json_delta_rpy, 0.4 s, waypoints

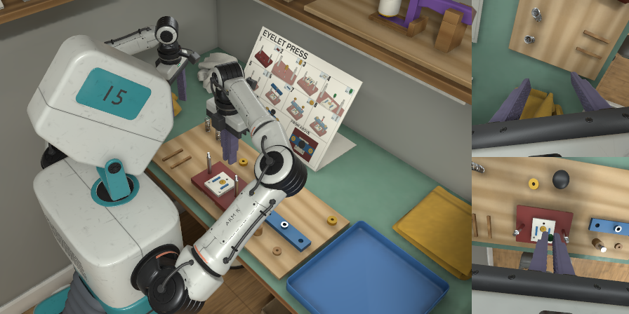R 410 28 148, -1 -1 -100, 0 -100 1, 10. L 452 338 126, 1 0 -100, -87 -49 0, 82. Base. Camera -177 -689 1031, 47 55 -69, 76 -65 -1

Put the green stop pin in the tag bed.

{"right": {"position": {"x": 4.5, "y": 18.7, "z": -65.5}, "rotation": {"roll": 0.4, "pitch": -0.4, "yaw": 0.0}, "grip": 0.00}, "left": {"position": {"x": 1.4, "y": 4.4, "z": 0.6}, "rotation": {"roll": 0.3, "pitch": -0.2, "yaw": 0.3}}}
